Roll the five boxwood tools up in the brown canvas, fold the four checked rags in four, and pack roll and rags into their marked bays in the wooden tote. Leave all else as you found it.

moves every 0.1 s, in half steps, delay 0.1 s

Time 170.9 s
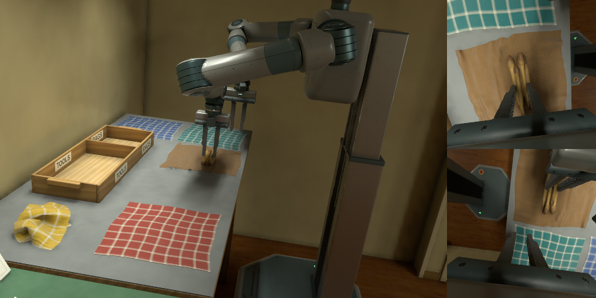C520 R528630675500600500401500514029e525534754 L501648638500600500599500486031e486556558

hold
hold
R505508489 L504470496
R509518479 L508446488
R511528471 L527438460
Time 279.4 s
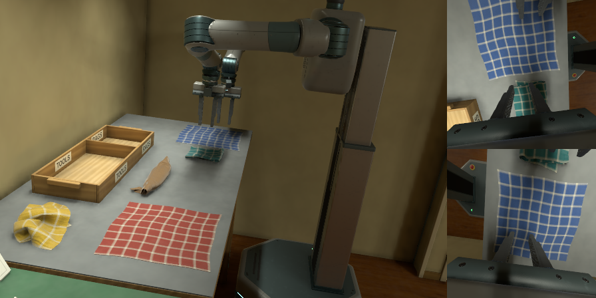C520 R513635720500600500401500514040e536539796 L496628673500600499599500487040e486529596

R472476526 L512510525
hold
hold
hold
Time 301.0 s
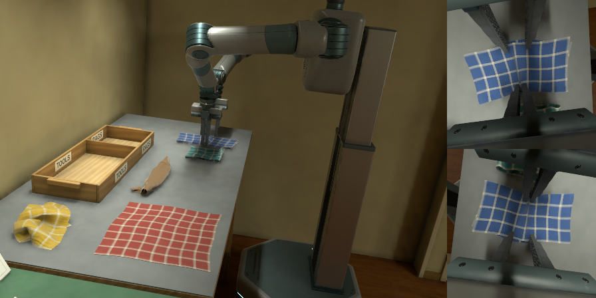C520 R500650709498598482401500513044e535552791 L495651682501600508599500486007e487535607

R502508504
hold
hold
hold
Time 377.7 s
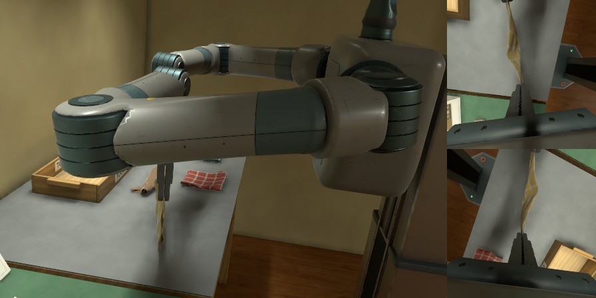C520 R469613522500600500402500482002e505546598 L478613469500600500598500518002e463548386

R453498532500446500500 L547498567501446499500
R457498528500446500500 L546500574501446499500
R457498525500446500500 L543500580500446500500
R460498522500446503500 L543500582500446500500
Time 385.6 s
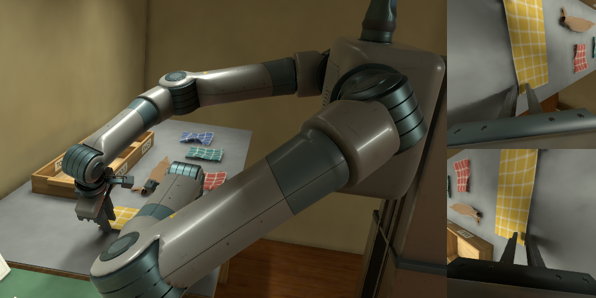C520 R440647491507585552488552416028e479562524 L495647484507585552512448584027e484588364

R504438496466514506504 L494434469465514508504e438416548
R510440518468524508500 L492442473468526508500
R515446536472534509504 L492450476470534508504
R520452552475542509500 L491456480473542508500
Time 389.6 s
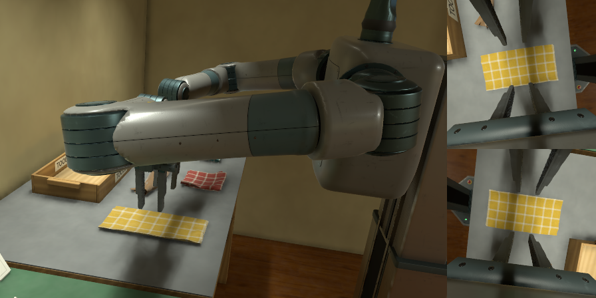C520 R472630520498599486401500514040e515562604 L468631488502599514599500487039e462552395

R497542480503498500507 L501540499494500500506
R495568470506498500500 L500566500492500500500
R494582466506498500500 L499582501490498502500e505542532
R495584470 L499582501e506542528
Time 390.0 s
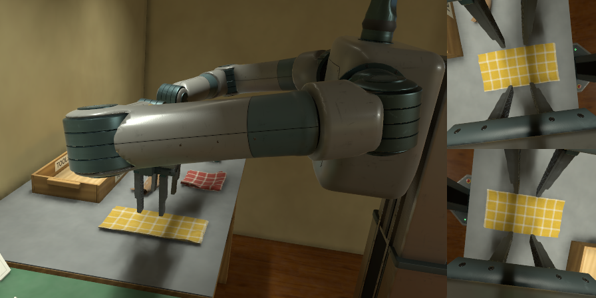C520 R471635518498599487401500513047e513565601 L468635488502599511599500487045e463555397

R498576479 L503574500e508542521
R500562489 L501560499e507534510
R501548496 L503546497
R501534499 L503532500
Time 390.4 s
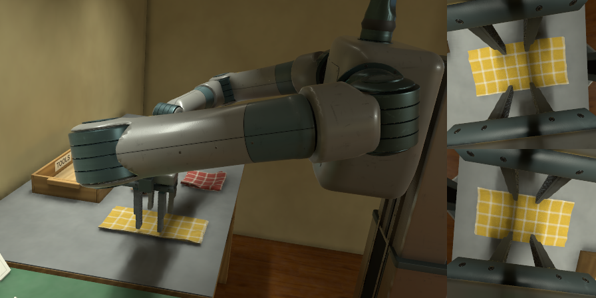C520 R471647515499599489401500513047e511571597 L467647489501600508599500487045e464561400

R501522499 L501522499
R501512499 L501512499
hold
hold
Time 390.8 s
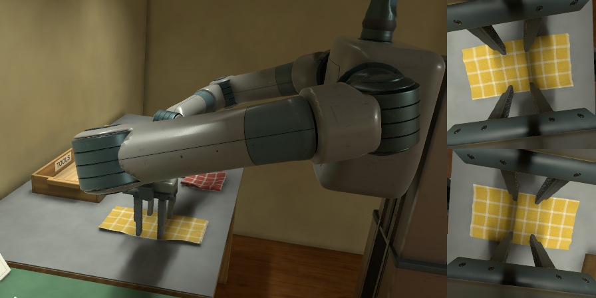C520 R471651515498599489401500513047e512573596 L468651489501600508599500487045e464563401

R501510499500500500494 L501504499500500500495
R499510499500500500490 L499504499500500500490
hold
R497510500500500500493 L496504499500500500494
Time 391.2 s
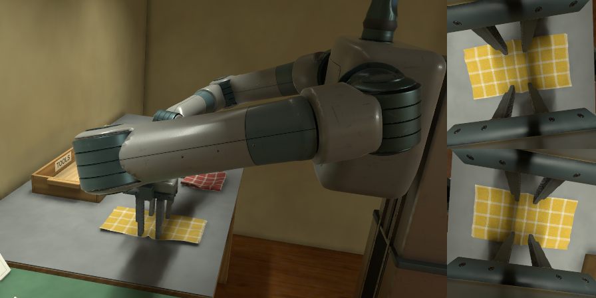C520 R470651515498599489401500513037e511573596 L468651489501600508599500487036e464563401

hold
R497510500500500500495 L496504499500500500495
L496504499
R497508500500500500494 L496504499500500500495
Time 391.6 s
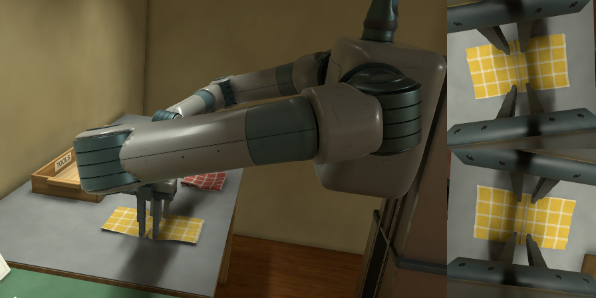C520 R470651515498599490401500513026e511573595 L467651489501600508599500487025e464563401

hold
R497510500500500500494 L496504499500500500495
hold
R497508500500500500495 L496504499500500500495
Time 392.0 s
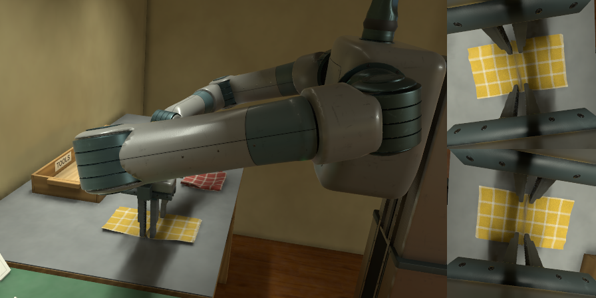C520 R469651515498599490401500513016e511573595 L466651489501600508599500487015e464563401

hold
R497510500500500500495 L496504499500500500496
R497510500
R497510500 L496504499
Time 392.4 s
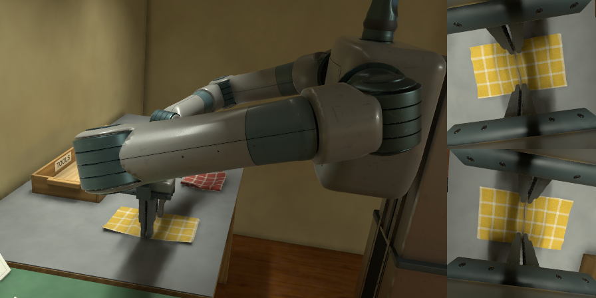C520 R469651515499599490401500513007e511573595 L466651489501600508599500487005e464563401

R496510502
L496504499
hold
hold
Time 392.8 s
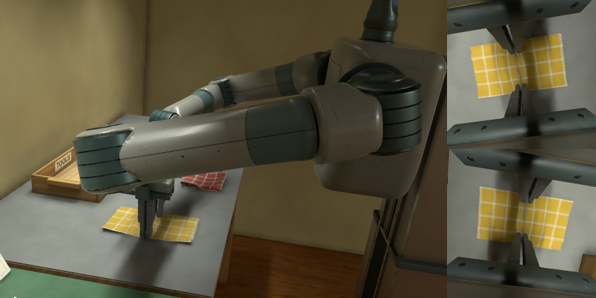C520 R468651515499599490401500513007e510573595 L465651489501600508599500487005e464563401

hold
hold
R500494500 L500490497
R500478500 L501474499
R500456500500500500490 L501452499500500500495
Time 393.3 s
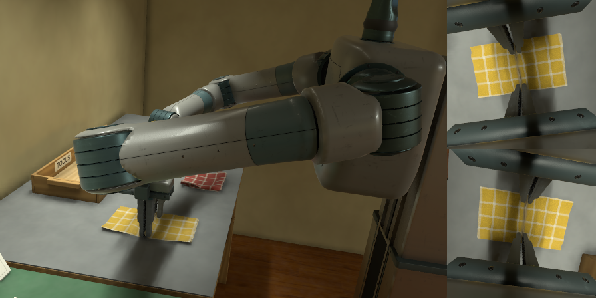C520 R468651515499599490401500513006e510573595 L465651489501600508599500487005e464563401

R500436500 L501434499
R500424500e487456507 L501426499
R499420499 L499422499501500501500
R493412499502500504500 L493416499502500504500
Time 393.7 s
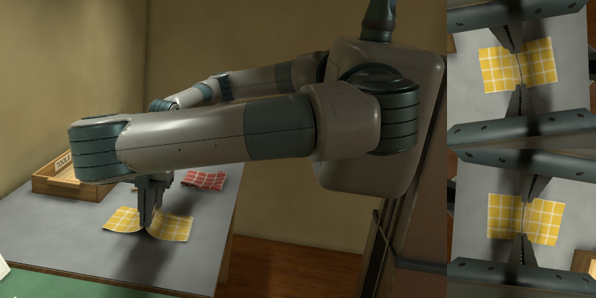C520 R468642515499599489401500513003e510569596 L465642489501600508599500487003e463558400

R489404500500500508500 L487406499502500507500e490436496
R484398502502500513500 L486400500500500511500
R480398503502500513500 L479398502502500513500
R470404505503500517500 L469404506502500518500
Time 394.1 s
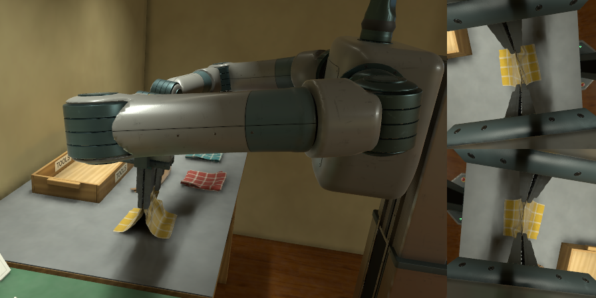C520 R466628515494599490401496513003e508562598 L463629489497600509599504487003e462550399

R458414510503500523500 L458416510503500523500
R444436516504500531500 L445438514504500531500
R434456520505500538500 L434458520505500538500
R427476524507500545500 L427476524507500545500
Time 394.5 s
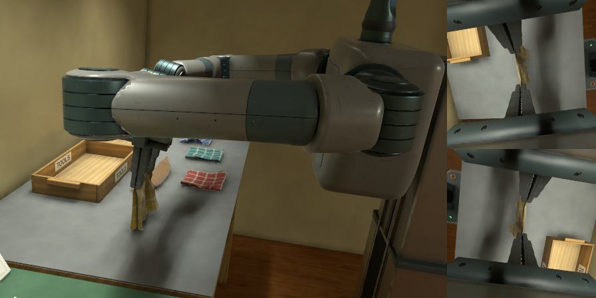C520 R459616517483598491402484512003e507555599 L456617491485598511598516487003e461541399

R424488525507500548500 L424488525507500548500
R430496522507500542500e514512511 L430496522507500542500
R437500517505500535500e510510507 L437500520505500535500
R444504516505500527500 L442504517505500527500
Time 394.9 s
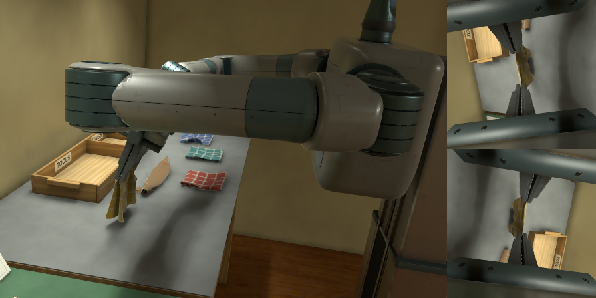C520 R448615521461592495408462512003e510555601 L445615495464592514592538488003e461539402

R448508514502500521500 L448508514503500523500
R454508511502500518500 L454508511502500518500
R461506509502500516500 L461508509502500516500
R475504506 L473504505
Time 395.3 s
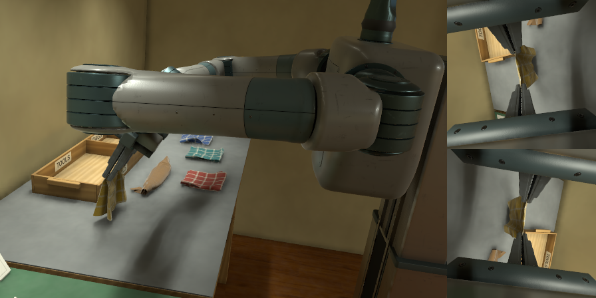C520 R440616523451587496413452511003e511557602 L437616497453587515587548489003e461540404

hold
hold
hold
hold
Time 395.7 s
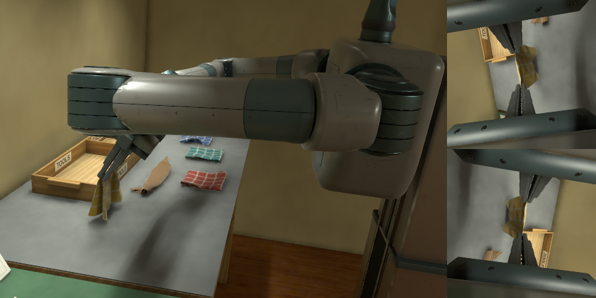C520 R437616524448586496415449511003e511558602 L434617498451586515585551489003e461541405

hold
hold
hold
hold
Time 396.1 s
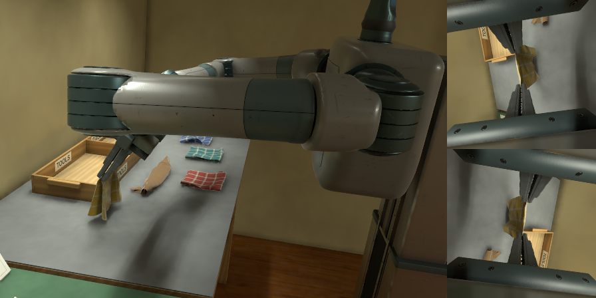C520 R437616524448586496415449511003e511558602 L434617498451586515585551489003e461541405

hold
hold
hold
hold
hold
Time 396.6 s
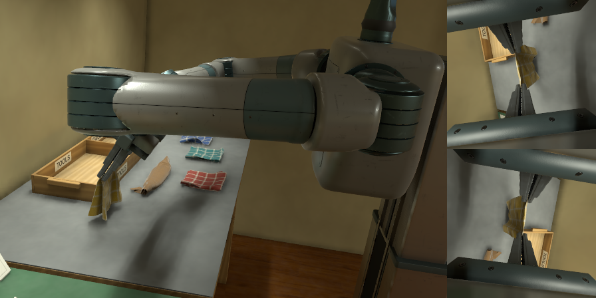C520 R437616524448586496415449511003e511558602 L434617498451586515585551489003e461541405

R508506497502500504500 L508508497500500503500
R515516495502500507500 L517516497502500507500e500508503
R527526495502500510500 L527526495502500510500e502520507
R534530494500500511500 L535530495502500510500e502524507
R542530493 L542532493502500510500
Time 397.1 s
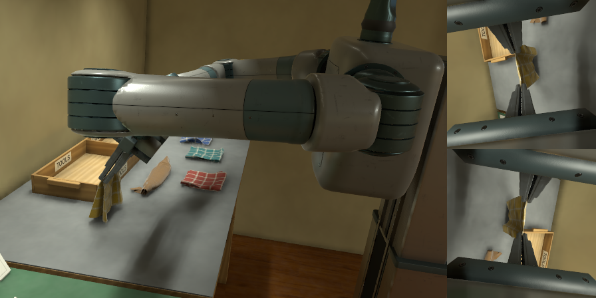C520 R439618524446584497416447510003e512560602 L435619498449584516584553490003e461542405

R546530492500500508500 L549532492500500508500
R551530490502500507500 L551530490502500507500
R554530490502500507500 L554530490500500506500
R555534492 L554532490
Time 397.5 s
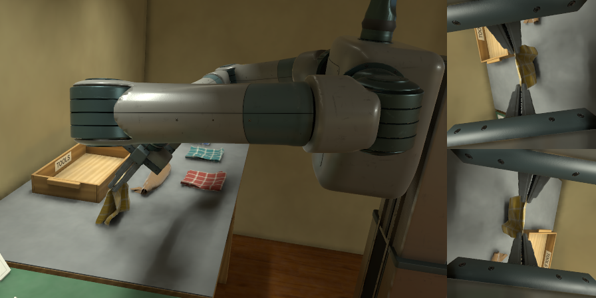C520 R445623523442582497419443510003e515564603 L442624497445582516582557490003e461547406

R555538492 L556538490500500503500
R556544490 L556544490
R556548490 L555548492
R555550489 L555550492e507542513
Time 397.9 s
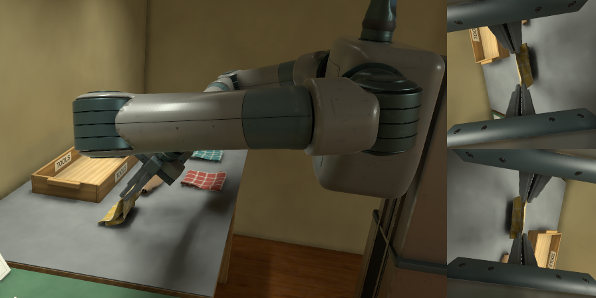C520 R453629522441581497420441510003e518570604 L450629496443581516580558490003e462552407

R554550490 L555552492e507542513
R554548490 L555550492
R555548492 L554548490
R552544492e518530498 L551544490
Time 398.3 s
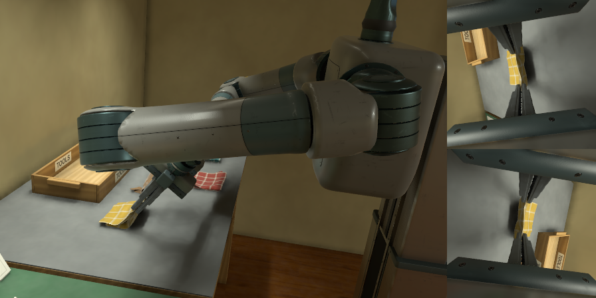C520 R461637521441581497420441510003e522576604 L458637495443581516580559490003e463559410

R549538492 L546538492
R545536493 L546536492
R544532492 L545532493
R539530493 L541530492
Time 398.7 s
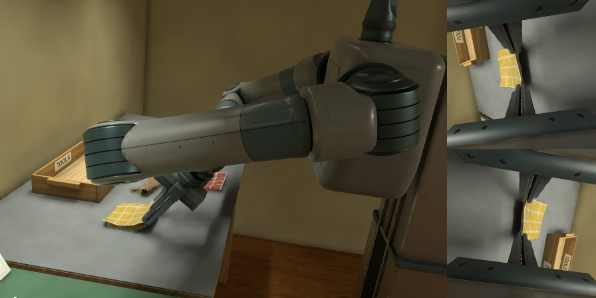C520 R468643520441581497420441510003e525580604 L465644494443581516580559490003e465565411

R535524492 L535526492
R525516494 L524516495
hold
L507502498
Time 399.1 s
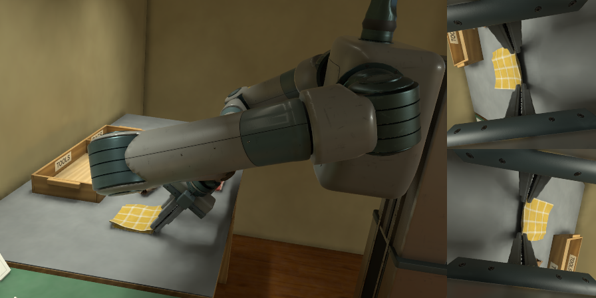C520 R474648519441581497420441510003e527584603 L470648493443581516580558490003e466570413

hold
hold
hold
R493486502 L494486500
R483472503 L483472503
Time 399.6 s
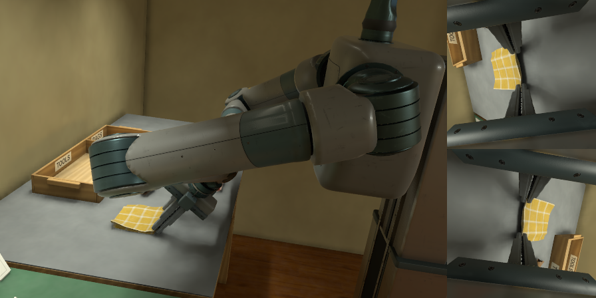C520 R474648519441581497420441510003e527584603 L471649493443581516580558490003e466571413

R472456506 L472454506e487458496
R466446509 L465444508e486450498
R461440509 L461440509e484446493
R458438512 L458438510e487450493
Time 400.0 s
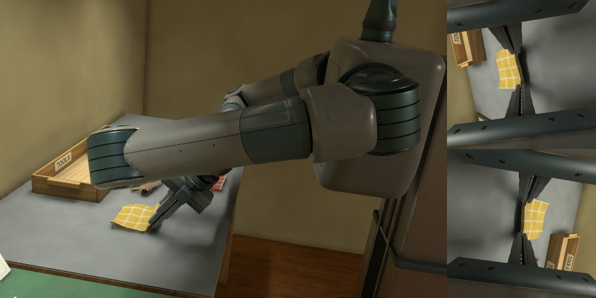C520 R471643520441581497420441510003e526581604 L468644494443581516581558490003e465566413

R455438512500500503500 L455440512500500503500e487450493
R452440515502500504500 L454442514502500504500e490454496
R452444515500500506500 L452444515502500507500e492456500
R451444517502500507500 L451446517
